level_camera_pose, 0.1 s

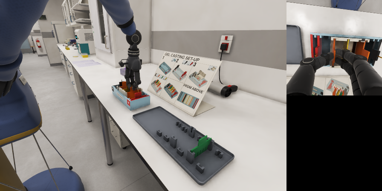R -61 291 753, -5 100 7, -54 -8 84, 0, tips 0 -11 176, 15 10 178, -15 10 177. Base. Camera 397, 0 42 91, 100 1 0
R485573438495600507446492584000t500500500i500500500m500500500 B500500500

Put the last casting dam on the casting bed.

Rt500499500i500501500m500501500
